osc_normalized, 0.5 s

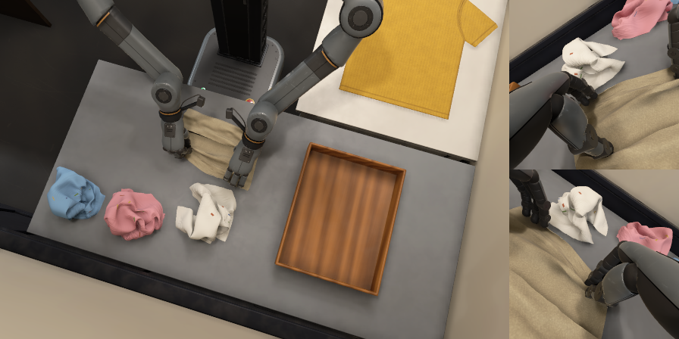R 561 53 18, 0 17 -99, 99 11 2, 0, tips 16 39 124, 24 52 125, 6 51 124, -13 48 121. L 569 214 23, 2 -17 -99, -100 2 -2, 76, tips 16 0 123, 28 -93 125, 6 -92 125, -17 -93 121. Base. Camera 787 349 1165, -19 -6 -98, -30 95 0

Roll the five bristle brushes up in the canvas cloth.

[0.000, 0.000, 0.000, 0.000, 0.000, 0.000, 1.00, 0.000, 0.000, 0.000, 0.000, 0.000, 0.000, 0.000, 0.000, 0.000, 0.000, 0.000, 0.000, 0.032, -0.002, 0.010, 0.000, 0.000, 0.000, -0.59, 0.000, 0.000, 0.000, 0.000, 0.000, 0.000, 0.000, 0.000, 0.000, 0.000, 0.000, 0.000, 0.000, 0.000, 0.000]
